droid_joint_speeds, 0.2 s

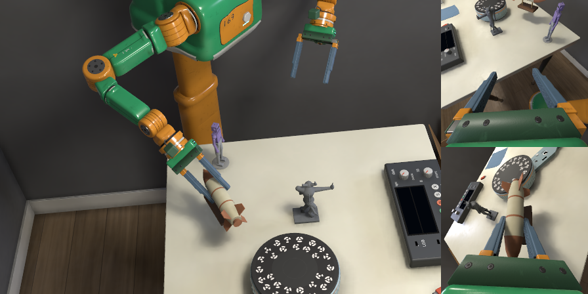R joints 108 110 -123 110 -99 24 37, 401 -389 111, 80 7 -60, -32 -79 -52, 37. L joints 57 67 -63 132 -94 46 -10, 342 44 145, 27 -71 -65, -93 -36 0, 80. Torso joints 887. Camera 1197 -1054 1353, -52 45 -72, 73 68 -10

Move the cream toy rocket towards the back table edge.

[-0.16, -0.30, -0.70, -0.36, -0.06, -0.90, 0.01, 0.61, 0.00, 0.01, 0.00, 0.01, 0.00, 0.00, 0.00, 0.00, 0.000]
